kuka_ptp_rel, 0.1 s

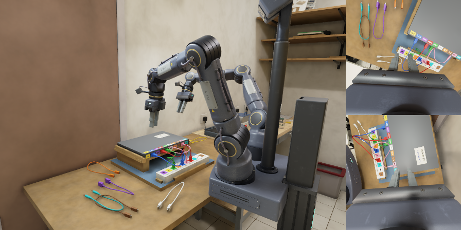R joints 21 36 41 76 -16 73 -59, 539 -137 286, 2 47 -88, 97 -22 -10, 21. L joints 5 13 17 99 -27 70 35, 439 221 286, 9 2 -100, 24 -97 0, 24. Torso joints 585. Base. Camera -230 963 543, 59 -78 -21, -80 -60 2

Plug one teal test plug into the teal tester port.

R: PTP_REL {A1 -0.01, A2 -0.08, A3 0.02, A4 0.10, A5 0.01, A6 -0.04, A7 0.04}
L: PTP_REL {A1 0.04, A2 -0.10, A3 -0.01, A4 0.08, A5 0.04, A6 -0.03, A7 -0.06}
SET_base({forward 3.1, left -3.1, turn_left 1.14})
